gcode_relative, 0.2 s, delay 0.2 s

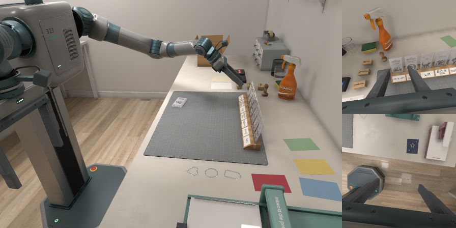R 366 -506 242, 0 0 -100, 0 -100 0, 128. L 849 308 119, 72 1 -69, 1 -100 -1, 59. Base. Camera 773 -828 564, -22 84 -49, 97 22 -7

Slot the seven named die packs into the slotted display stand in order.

T2 G91 G1 X-16.4 Y-17.5 Z8.4
